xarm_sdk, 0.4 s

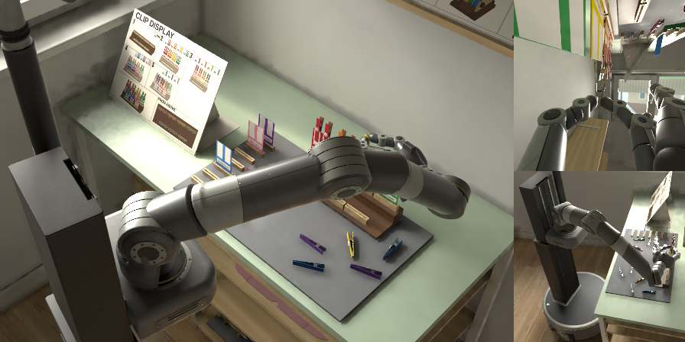R 705 82 221, 2 99 -14, -100 3 7, 4, tips 0 -15 175, 30 95 177, 0 11 177, -30 94 177. Base. Camera -231 -852 1361, 38 61 -69, 84 -54 0
arm.set_servo_cartesian([705.3, 82.2, 221.3, 153.6, 81.3, -118.0])
arm.set_gripper_position(20)
arm.move_thumb(0.0, -15.5, 175.3)
arm.move_index(30.3, 94.5, 176.7)
arm.move_middle(0.0, 11.5, 176.9)
arm.move_ring(-30.3, 93.7, 176.8)
base.move(0.0, 0.0, 0.0)

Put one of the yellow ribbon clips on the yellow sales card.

arm.set_servo_cartesian([705.5, 82.1, 189.2, 153.4, 81.3, -118.3])
arm.set_gripper_position(0)
arm.move_thumb(0.0, -6.9, 171.9)
arm.move_index(30.3, 94.6, 176.7)
arm.move_middle(0.0, -0.2, 171.6)
arm.move_ring(-30.3, 93.2, 176.7)
base.move(0.1, 0.0, 0.0)
